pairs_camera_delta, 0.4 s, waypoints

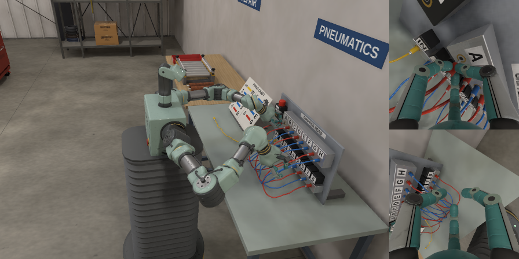R 362 171 1246, 57 62 55, -79 59 15, 32, tips 0 -24 146, 21 12 147, -20 12 147. L 497 -41 1737, 75 45 48, 62 -73 -29, 9, tips 0 10 142, 12 -5 144, -14 -6 144. Base. Camera 1112, 4 -85 -52

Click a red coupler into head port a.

R: grip=-1 thumb thumb_x=+0 thumb_y=+0 thumb_z=+1 index index_x=+0 index_y=+0 index_z=+0 middle middle_x=+0 middle_y=+0 middle_z=+0 | L: position x=+12 y=-1 z=+2 rotation rx=-0.1 ry=+0.1 rz=+0.0 grip=-9 thumb thumb_x=+1 thumb_y=+0 thumb_z=+0 index index_x=-19 index_y=+1 index_z=-10 middle middle_x=+19 middle_y=+5 middle_z=-11 | base forward=+0 left=+0 turn_left=+0.0
